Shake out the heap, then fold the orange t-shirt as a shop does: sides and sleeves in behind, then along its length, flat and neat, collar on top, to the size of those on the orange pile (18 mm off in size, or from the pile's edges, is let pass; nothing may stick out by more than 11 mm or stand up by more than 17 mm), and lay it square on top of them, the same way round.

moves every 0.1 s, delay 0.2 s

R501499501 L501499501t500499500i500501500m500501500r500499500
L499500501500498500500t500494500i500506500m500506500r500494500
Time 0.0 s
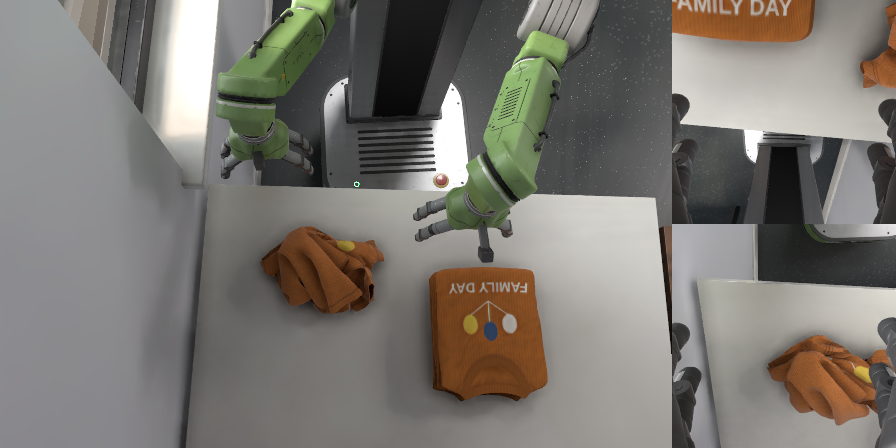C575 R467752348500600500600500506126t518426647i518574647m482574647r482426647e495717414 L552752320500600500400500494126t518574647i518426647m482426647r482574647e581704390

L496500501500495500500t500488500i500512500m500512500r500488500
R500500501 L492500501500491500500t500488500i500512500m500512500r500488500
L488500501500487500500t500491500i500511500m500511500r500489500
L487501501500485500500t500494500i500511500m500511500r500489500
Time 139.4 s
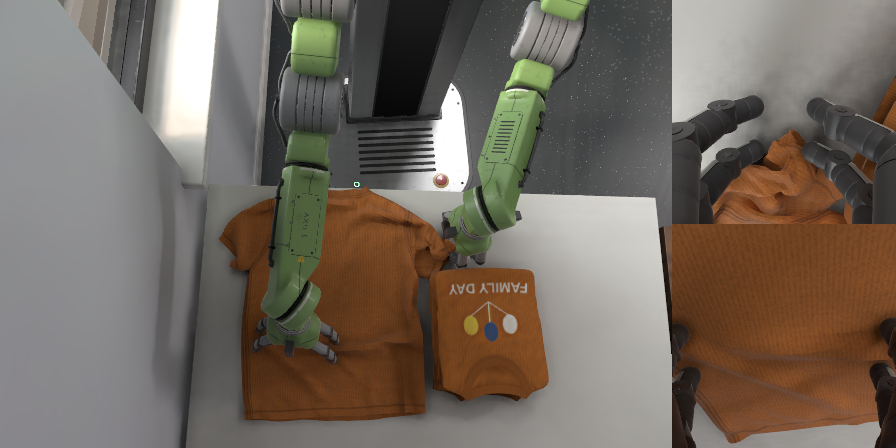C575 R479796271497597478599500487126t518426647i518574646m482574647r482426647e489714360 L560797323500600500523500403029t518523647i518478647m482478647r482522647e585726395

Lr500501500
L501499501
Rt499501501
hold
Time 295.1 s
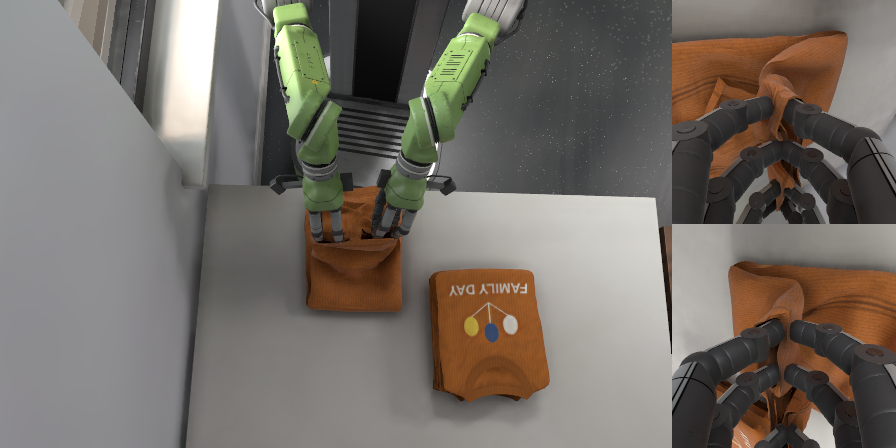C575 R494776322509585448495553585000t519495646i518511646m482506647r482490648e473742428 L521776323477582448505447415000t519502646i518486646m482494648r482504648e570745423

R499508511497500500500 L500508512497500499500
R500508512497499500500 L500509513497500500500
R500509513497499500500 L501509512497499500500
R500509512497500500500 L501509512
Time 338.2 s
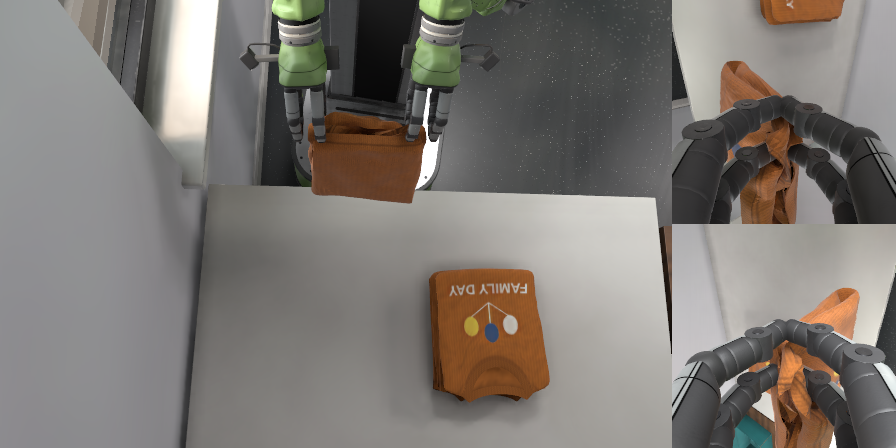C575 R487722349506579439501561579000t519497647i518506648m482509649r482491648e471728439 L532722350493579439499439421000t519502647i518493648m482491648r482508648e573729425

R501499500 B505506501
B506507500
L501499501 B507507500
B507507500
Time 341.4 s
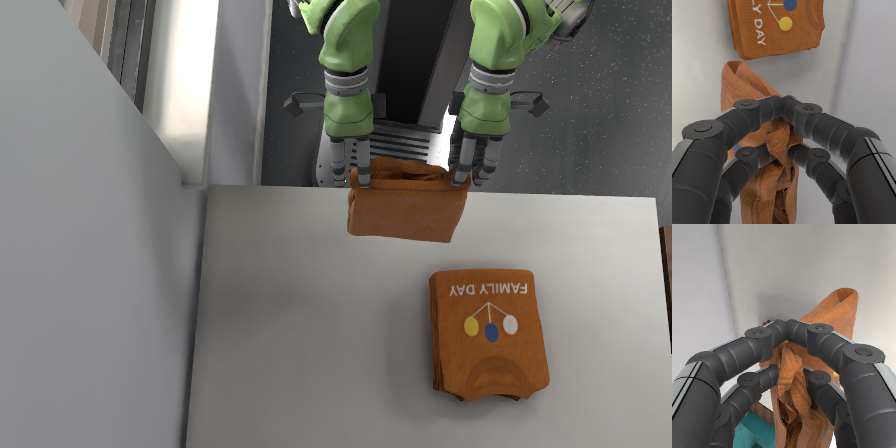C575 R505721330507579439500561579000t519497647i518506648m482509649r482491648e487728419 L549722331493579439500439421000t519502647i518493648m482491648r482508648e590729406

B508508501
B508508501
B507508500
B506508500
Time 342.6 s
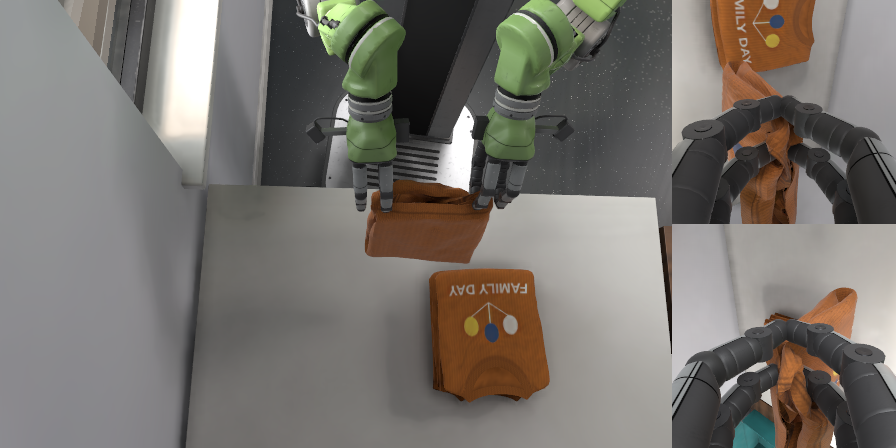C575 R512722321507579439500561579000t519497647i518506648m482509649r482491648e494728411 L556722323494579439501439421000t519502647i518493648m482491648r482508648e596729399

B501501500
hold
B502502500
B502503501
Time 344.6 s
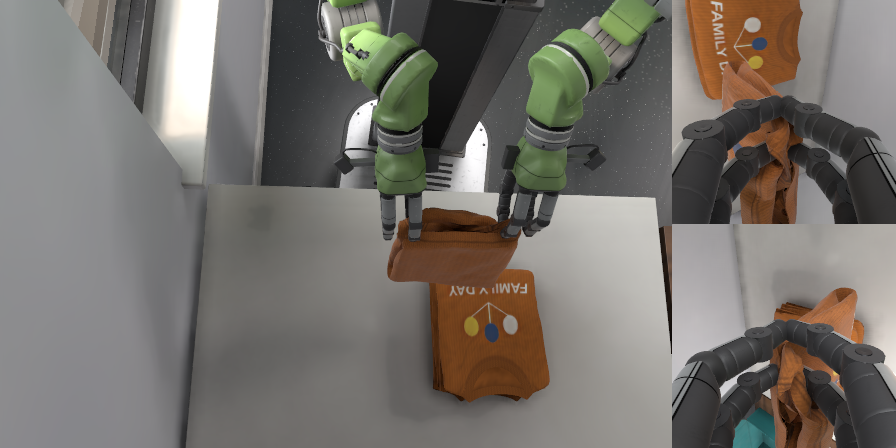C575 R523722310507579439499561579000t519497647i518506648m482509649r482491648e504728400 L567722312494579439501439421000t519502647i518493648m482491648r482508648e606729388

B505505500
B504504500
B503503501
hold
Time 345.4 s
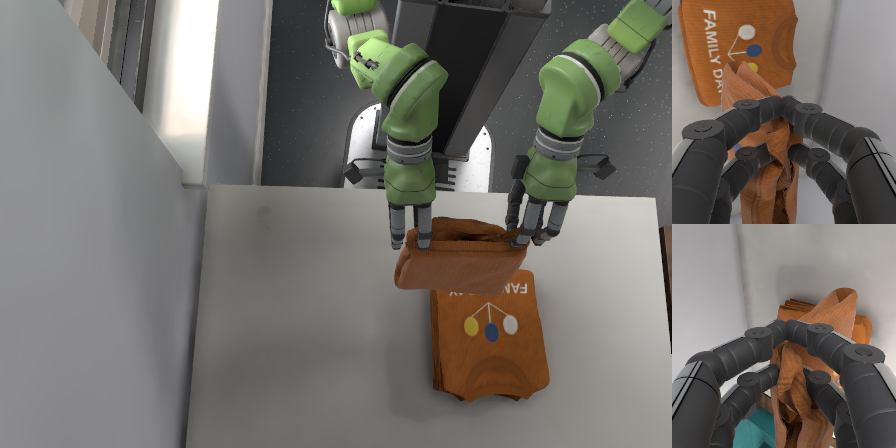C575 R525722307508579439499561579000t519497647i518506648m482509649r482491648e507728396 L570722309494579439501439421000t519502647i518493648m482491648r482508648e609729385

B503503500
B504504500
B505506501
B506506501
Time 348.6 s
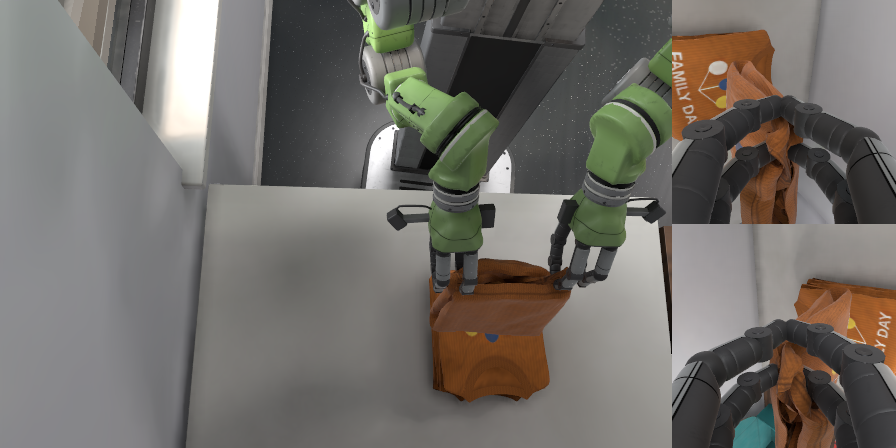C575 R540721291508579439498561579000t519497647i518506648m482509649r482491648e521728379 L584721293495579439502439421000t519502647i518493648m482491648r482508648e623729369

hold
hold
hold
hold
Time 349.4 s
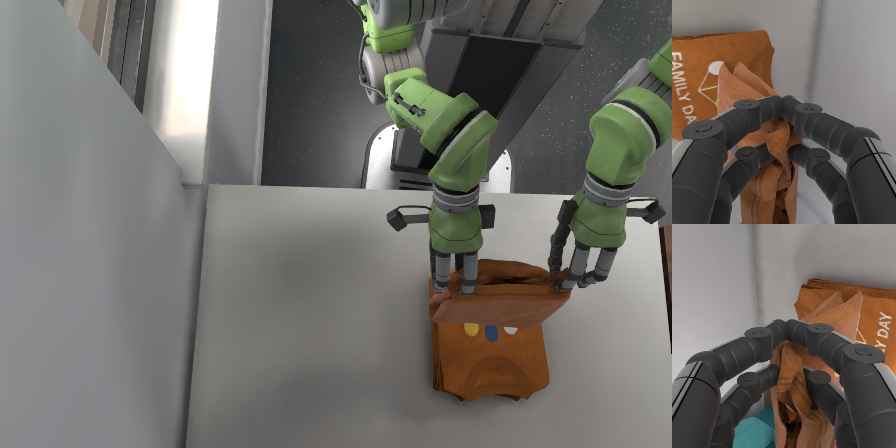C575 R540721290508579439498561579000t519497647i518506648m482509649r482491648e521728379 L585722293495579439502439421000t519502647i518493648m482491648r482508648e623729369

hold
hold
hold
hold
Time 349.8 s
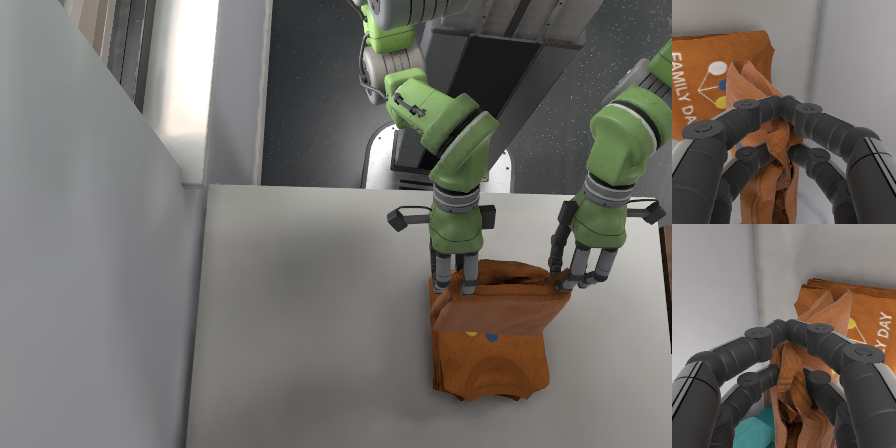C575 R541722290508579439498561579000t519497647i518506648m482509649r482491648e521728379 L585722293495579439502439421000t519502647i518493648m482491648r482508648e623729369

hold
hold
hold
hold
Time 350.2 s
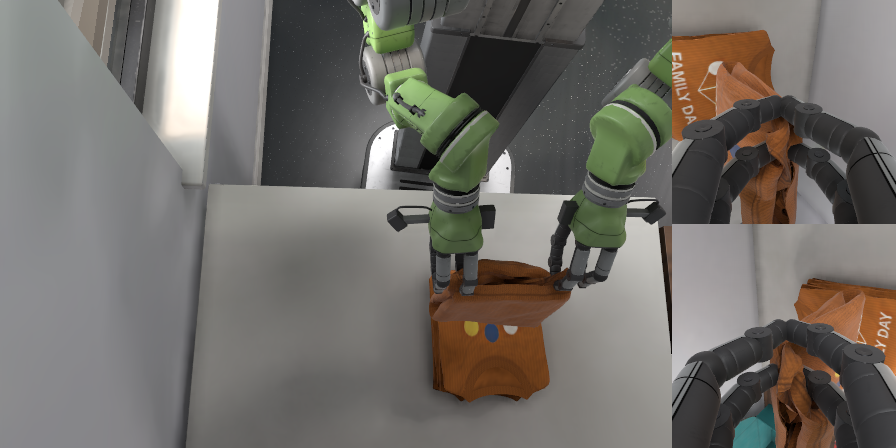C575 R541722290508579439498561579000t519497647i518506648m482509649r482491648e521728379 L585722293495579439502439421000t519502647i518493648m482491648r482508648e623729369

hold
hold
hold
hold
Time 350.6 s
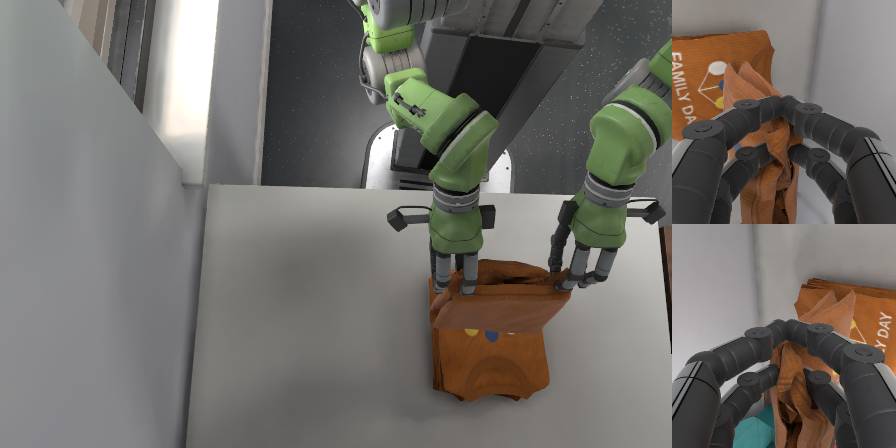C575 R541722290508579439498561579000t519497647i518506648m482509649r482491648e521728379 L585722293495579439502439421000t519502647i518493648m482491648r482508648e623729369

hold
hold
hold
hold
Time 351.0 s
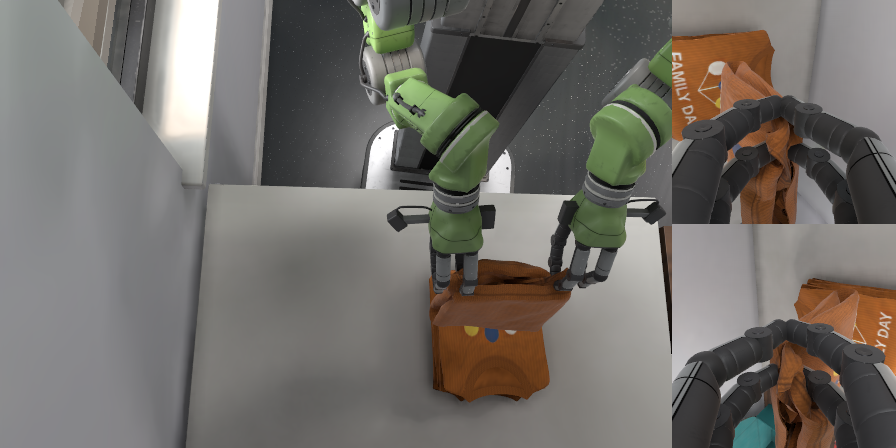C575 R541722290508579439498561579000t519497647i518506648m482509649r482491648e521728379 L585722293495579439502439421000t519502647i518493648m482491648r482508648e623729369

hold
hold
hold
hold
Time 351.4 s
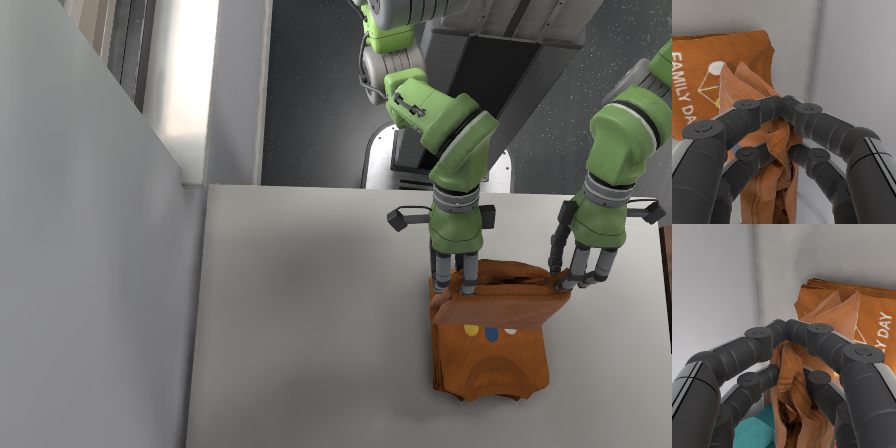C575 R541722290508579439498561579000t519497647i518506648m482509649r482491648e521728379 L585722293495579439502439421000t519502647i518493648m482491648r482508648e623729369

hold
hold
hold
hold
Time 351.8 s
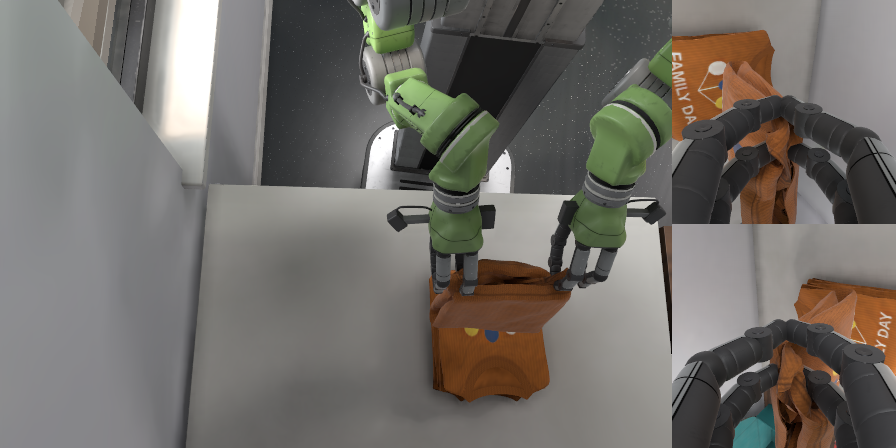C575 R541722290508579439498561579000t519497647i518506648m482509649r482491648e521728379 L585722293495579439502439421000t519502647i518493648m482491648r482508648e623729369

hold
hold
hold
hold
hold
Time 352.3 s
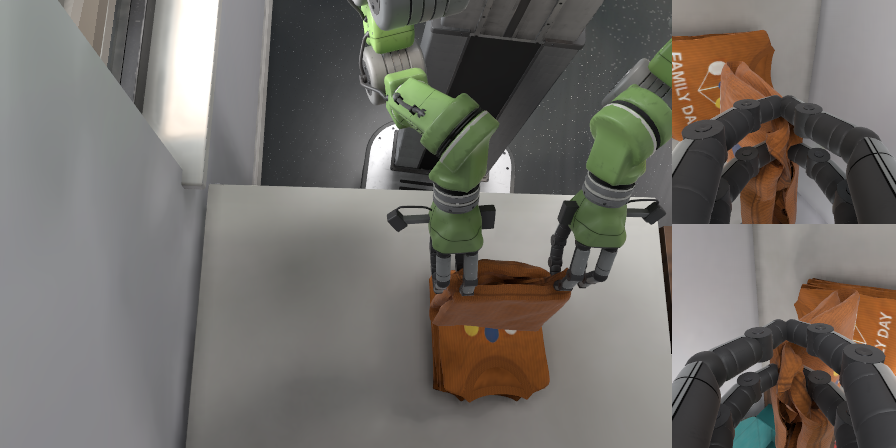C575 R541722290508579439498561579000t519497647i518506648m482509649r482491648e521728379 L585722293495579439502439421000t519502647i518493648m482491648r482508648e623729369

hold
hold
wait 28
R501500505 L501500505
R502500510 L502500510
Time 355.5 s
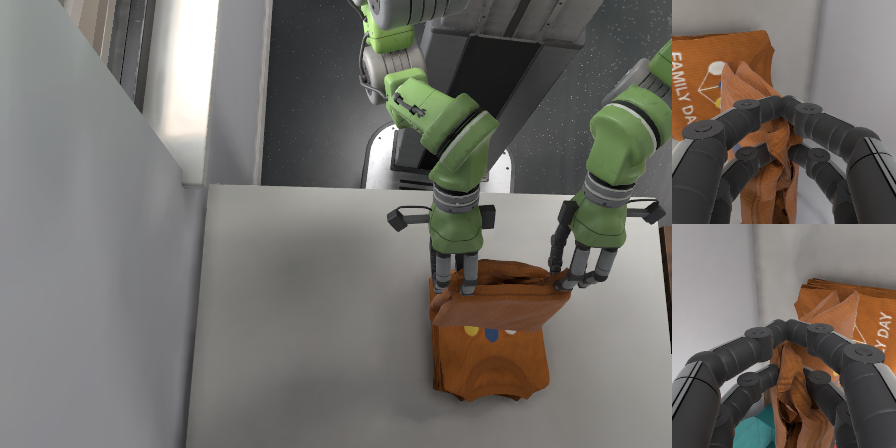C575 R541722290508579439498561579000t519497647i518506648m482509649r482491648e521728379 L585722293495579439502439421000t519502647i518493648m482491648r482508648e623729369

R503500515501500500500 L503500515501500500500
R504499518 L504500518
R504500520501500500500 L505500520501500500500
R504501519 L504501520
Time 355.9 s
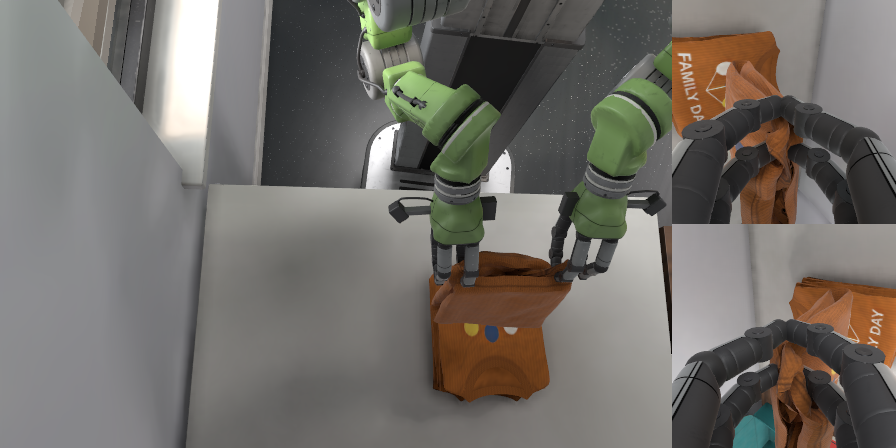C575 R541722294508579440498561579000t519497647i518506648m482509649r482491648e520728382 L586722297495579439502440420000t519502647i518493648m482490648r482508648e626728371

R503501518502500500500 L504501518501500500500
R503502517 L503502517502500500500
R503502517 L503502517
R503503516501499500500 L503503516
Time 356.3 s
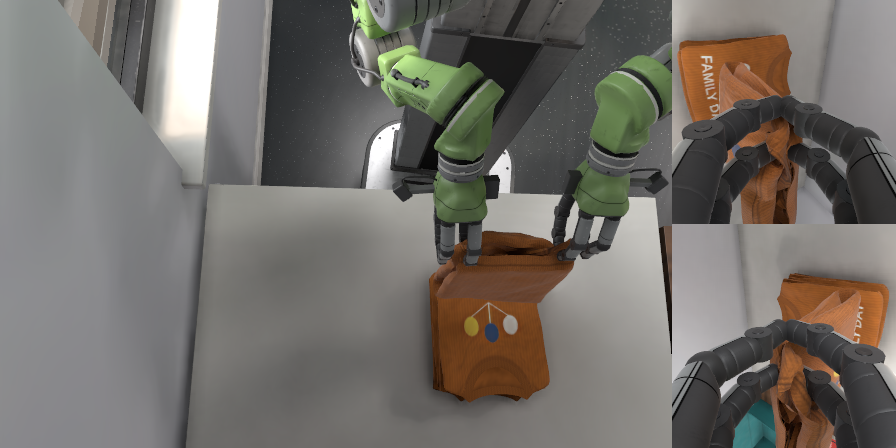C575 R543722302508580441498560580000t519497647i518506648m482509649r482491648e517727388 L587722305495580440502440420000t519502647i518493648m482490648r482508648e632727375

R503503516502499500500 L503503516501500500500
R503503515 L503504515
R503504514502500500500 L503504515502500500500
R503505514 L503504514
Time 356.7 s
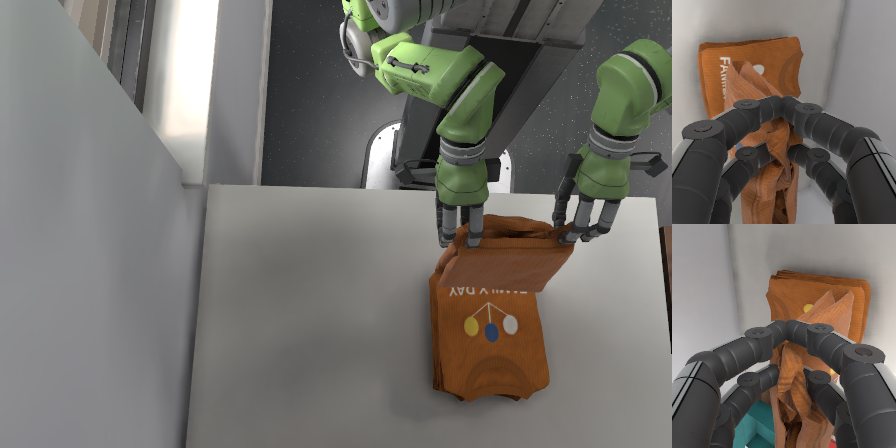C575 R544723309509581442498558581000t519497647i518506648m482509649r482491648e514727393 L588723311495581441502441419000t519502647i518493648m482490648r482508648e639726377

R502506514502500500500 L503505513503500500500
R502508514503500500500 L502509513504500500500
R502511513505500500500 L502512513504500500500
R502514512505500500500 L502514513504500500500
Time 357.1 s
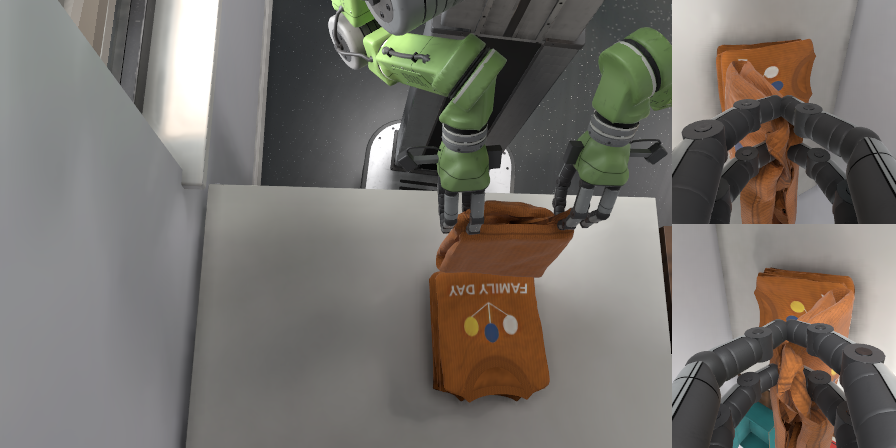C575 R545726315508582444498557582000t519497647i518506648m482509649r482491648e509726396 L589725317494583444503444417000t519502647i518493648m482490648r482508648e645724377

R502515510504500500500 L502514510504500500500
R502515507504500500500 L501514506505500500500
R501513500505500500500 L501514500505500500500
R500512493505500500500 L500513494505500500500
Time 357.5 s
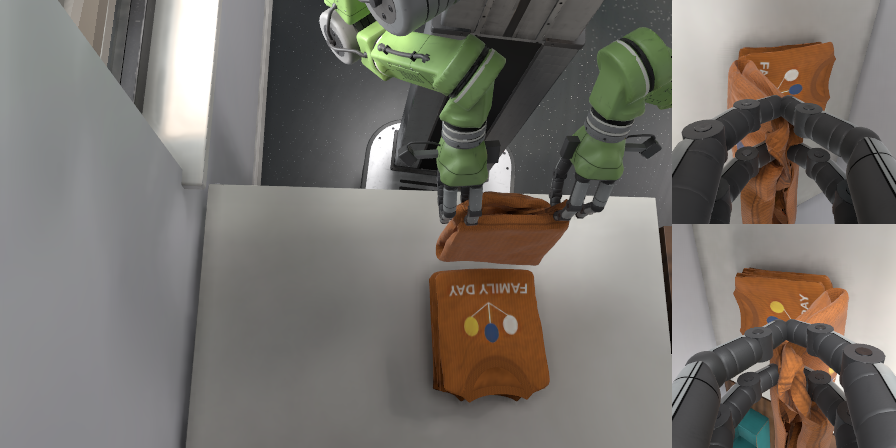C575 R546731319508586449498551586000t519497647i518506648m482509649r482491648e506726399 L590731322494585448503448414000t519502647i518493648m482490648r482508648e650725377

R500511487505500500500 L500511488505500500500
R501510484505500500500 L501510484506500500500
R500508483506500500500 L501508482505500500500
R500506483506500500500 L501506482505500500500
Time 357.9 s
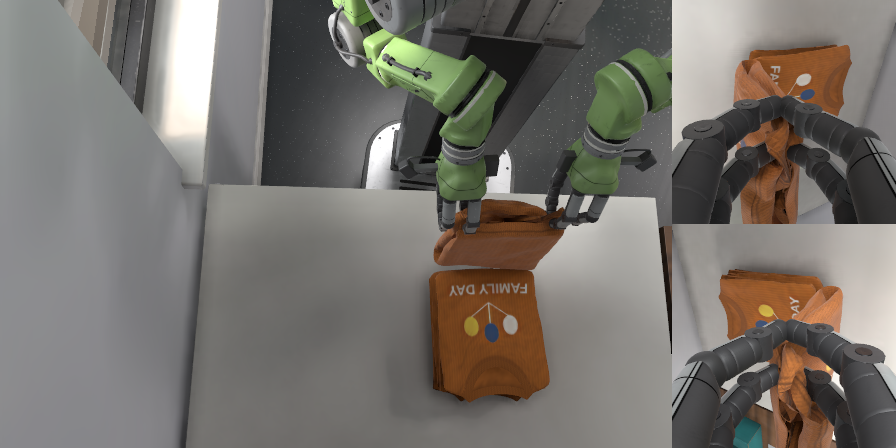C575 R546737316508589455498545589000t519497647i518506648m482509649r482492648e509727398 L590737319494589455503455411000t519502647i518493648m482490648r482508648e645728381

R500504483505500500500 L501504483505500500500
R501503483505500500500 L501502483505500500500
R501502486504500500500 L500501486505500500500
R500500489503500500500 L500501490r500463476
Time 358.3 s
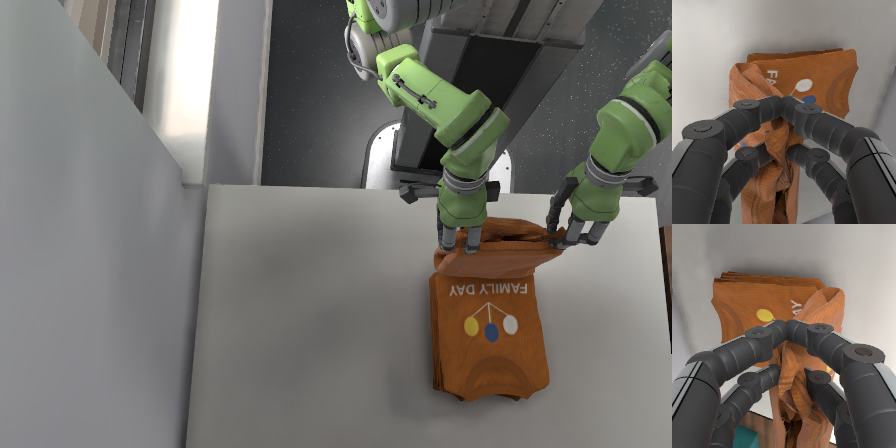C575 R546739309508592463497538593000t519497647i518506648m482509649r482492648e515726391 L591739312494592462503462408000t519502647i518493648m482490649r482508648e635729382

L501500495501500500500
R500499499
L500499501
hold
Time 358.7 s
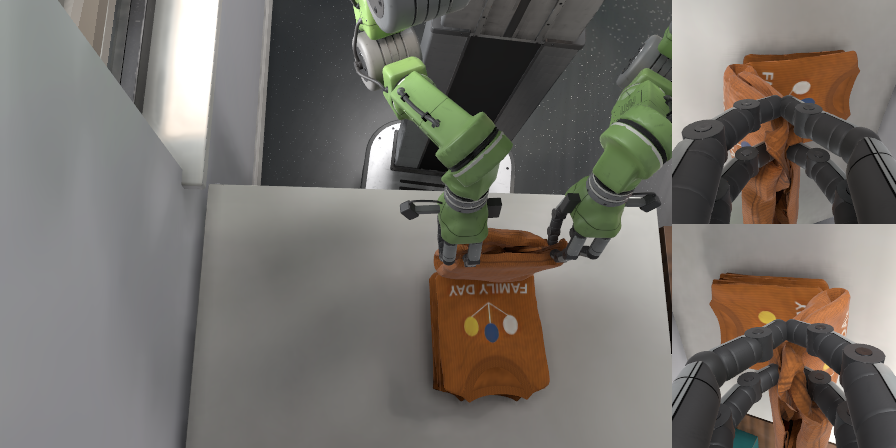C575 R546740306508594467497534594000t519497647i518506648m482509649r482492648e518725385 L591740308494594466503466406000t519502647i518493648m482490649r482508648e630728380

hold
hold
L499500500
R500500500
hold
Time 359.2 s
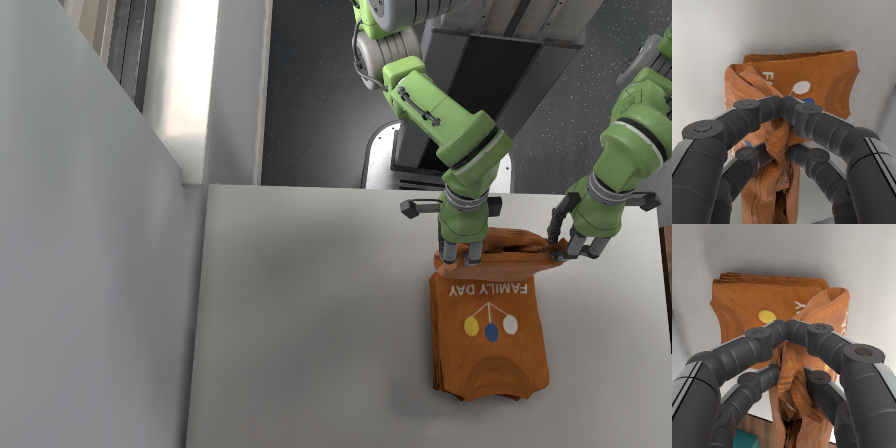C575 R546739306508594466497534594000t519497647i518506648m482509649r482492648e518725385 L591740308494594465503465406000t519502647i518493648m482490649r482508648e630728380

hold
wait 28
R500500497501500500500 L500501497502500500500
R500501492503500500500 L500501493503500500500
R500503487504500500500 L500503487504501500500
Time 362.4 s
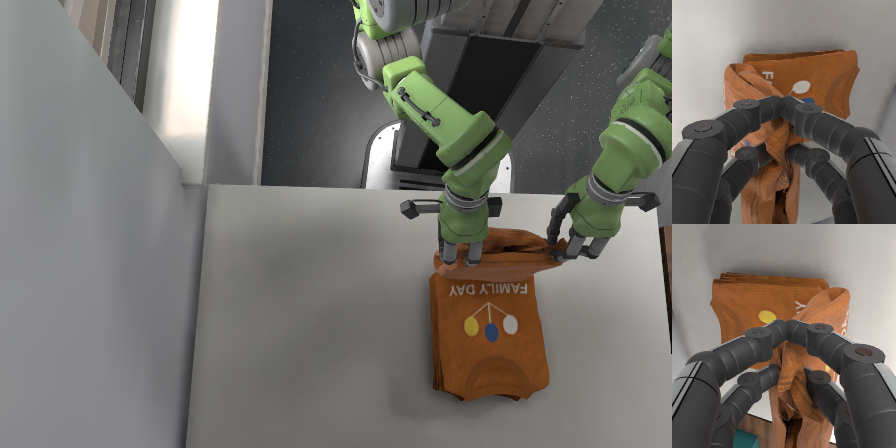C575 R546740306508594466497534594000t519497647i518506648m482509649r482492648e518725385 L591740308494594465503465406000t519502647i518493648m482490649r482508648e630728379

R500505484505500500500 L500504483505501500500
R500506482505500500500 L500505482506500501500
R500505482506500499500 L500505483506500501500
R500506483506500499500 L501506484506500500500
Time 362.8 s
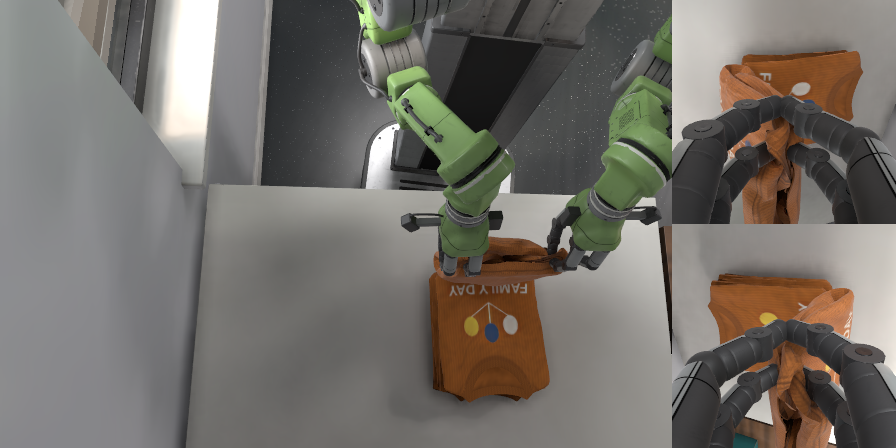C575 R547741301507596471497529596000t519497647i518506648m482509649r482492648e521723380 L591741304494595471502471404000t519502647i518493648m482490649r482508648e626726376

R501506484505500500500 L501506484505500500500
R501507485505500500500 L501507484505500500500
R501508486506500500500 L500508485506500500500
R500509486506500500500 L500509486506500500500
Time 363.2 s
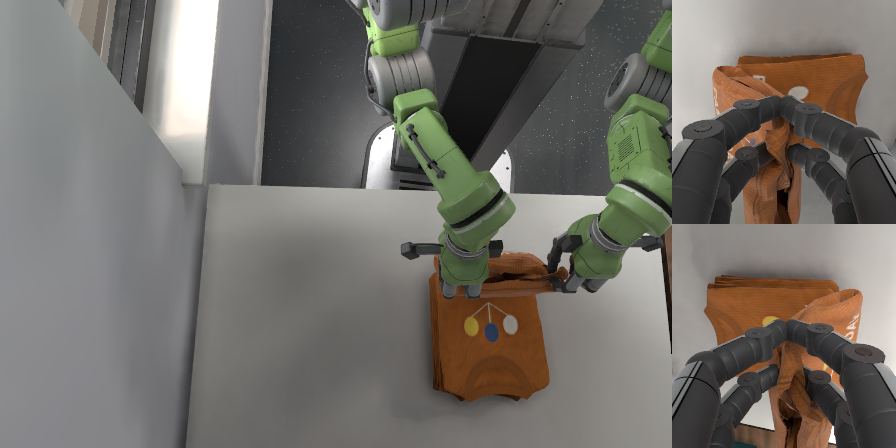C575 R547744294508598480497521598000t519497647i518506648m482509649r482492648e524721371 L591744297493598480503480402000t519502647i518493648m482490649r482508648e621724369

R500510485506500500500 L501510486506500500500
R501511486506500500500 L501511486506500500500
R501511486506500500500 L501511486506500500500
R501511487506500500500 L500511487506500501500
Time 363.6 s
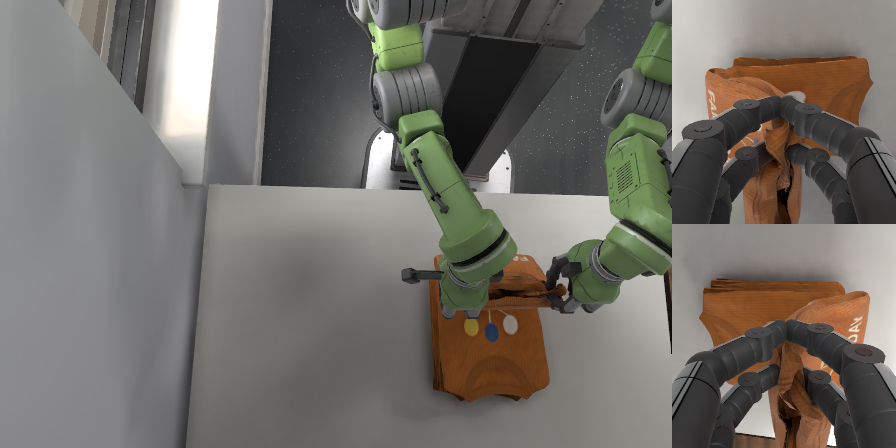C575 R547748288507599489497512599000t519497647i518506648m482509649r482492648e525719362 L592748290493599488502489401000t519502647i518493648m482490649r482508648e619722362

R500512487506500500500 L501512487506500501500
R500512487506500500500 L501512487506500500500
R500512487506500500500m500460473 L501512488506500500500
R501511488506500500500 L500512488506500500500
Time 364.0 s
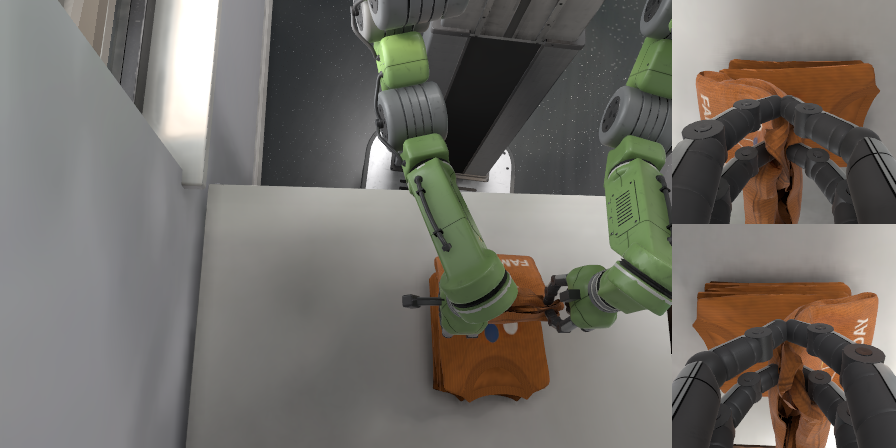C575 R548753282507600498497502600000t519497647i518506648m482509649r482492648e527717353 L592753285493600498503498400000t519502647i518493648m482490649r482507648e616721354

R501512489506500500500 L500512488506500500500
R500513489506500500500 L500512488506500500500
R500513489506500500500 L500513489506500500500
R500513489506500500500 L500513489506500500500
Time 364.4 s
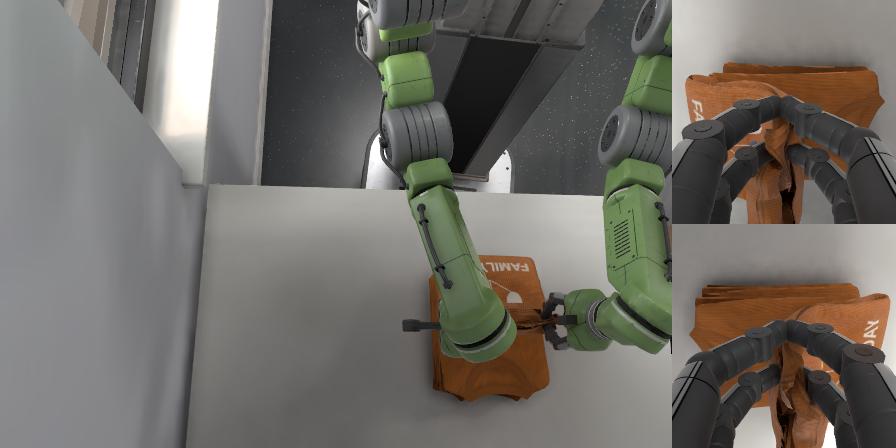C575 R548758277507599508497492600000t519497647i518506648m482509649r482492648e528716345 L592758279493599507502508400000t519502647i518493648m482490649r482507647e615720346

R500513489506500500500 L501513489506500500500
R500514489506500500500 L501513489506500500500
R501513490505500500500 L501513490506500500500
R501511492504500501500 L500511492505500500500
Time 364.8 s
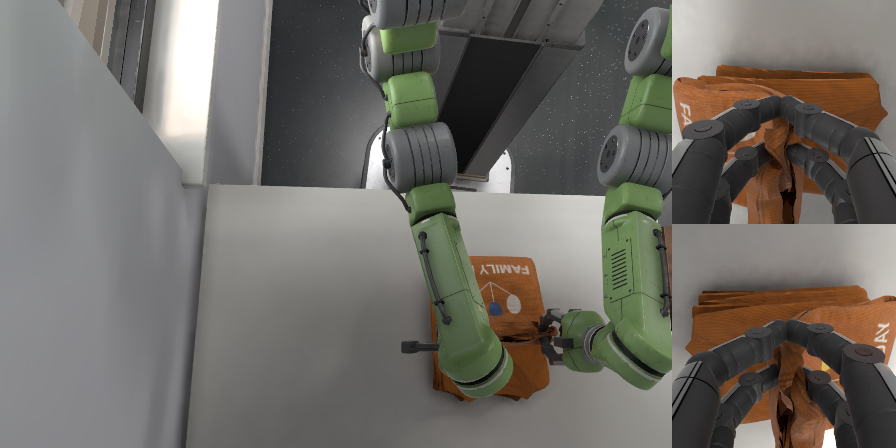C575 R548764272507598517497483598000t519497647i518506648m482509649r482492648e530715336 L592764274493598517502517402000t519502647i518493648m482490649r482507647e614719337

R500507495503500500500 L500508495503500500500
R500503498
L500500501
hold
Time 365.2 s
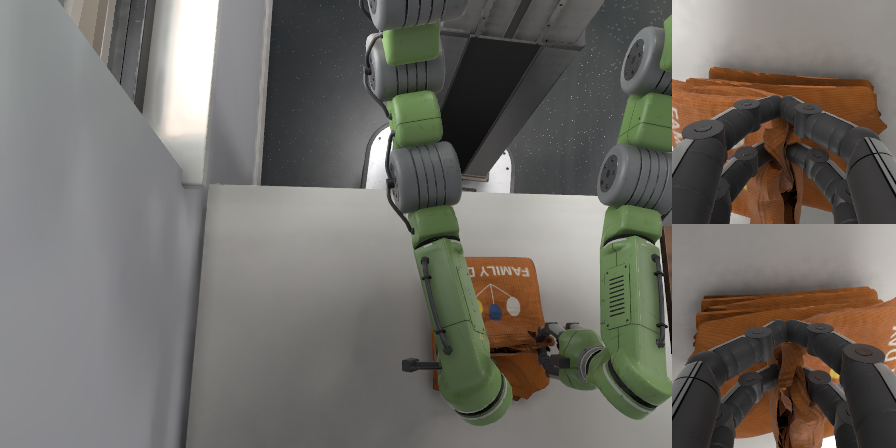C575 R549769268506597524497476597000t519497647i518506648m482509649r482492648e531714329 L593769271493597525502525403000t519502647i518493648m482490649r482507647e613719331

hold
hold
hold
hold
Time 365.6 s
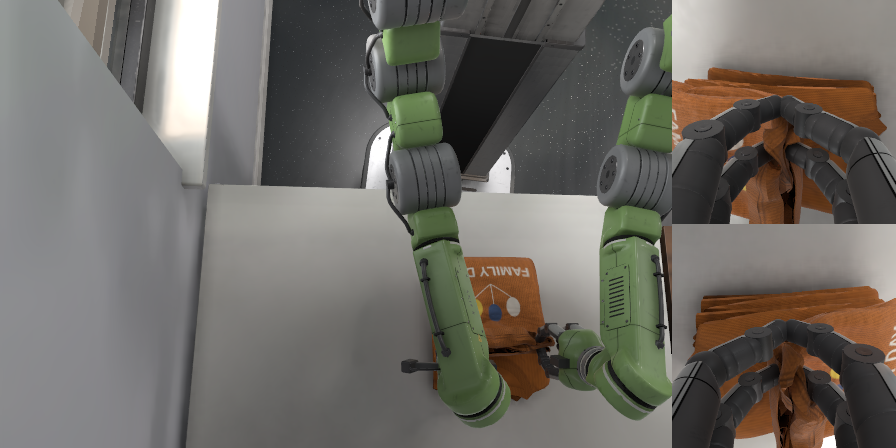C575 R548769268507597524497476597000t519497647i518506648m482509649r482492648e531714329 L593769271493597524502524403000t519502647i518493648m482490649r482507647e613719331

hold
hold
hold
hold
hold
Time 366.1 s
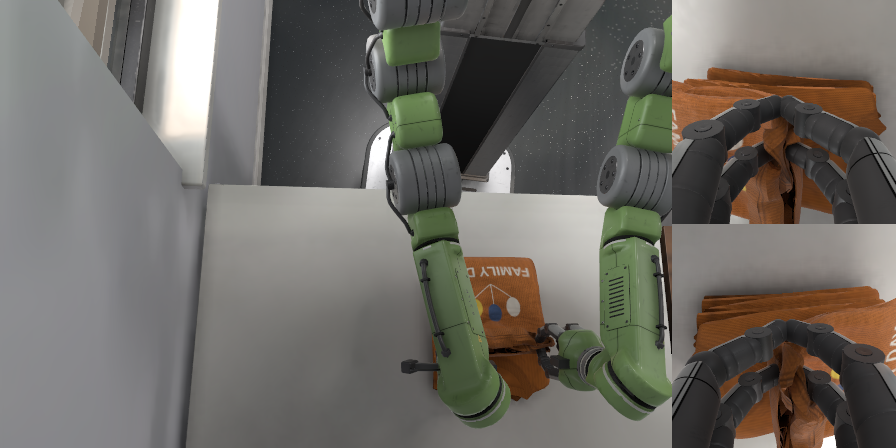C575 R548769268507597524497476597000t519497647i518506648m482509649r482492648e531714329 L593769271493597524502524403000t519502647i518493648m482490649r482507647e613719331

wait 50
R500501500501500500500 L500501500501500500500
R500503499 L500502498
R500504497502500500500e501495490 L500504496502499501500
R500505496503500500500e501492488 L500504495503499501500e499495489
R500505494503500500500e502492486 L501505496504499500500e499494488
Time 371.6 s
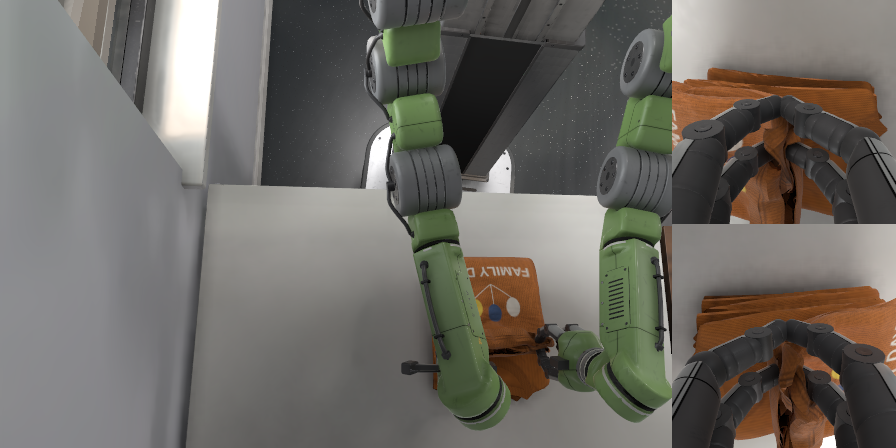C575 R548770267507597525497475597000t519497647i518506648m482509649r482492648e531714328 L593770270493597525502525403000t519502647i518493648m482490649r482507647e613719330

R500506495503499500500 L501505495503500500500e499494488
R499506495503499501500 L501506496503500500500e499496488
R500505495503500501500 L500505495503499500500e499494488
R500506495503500500500 L500505496503499500500
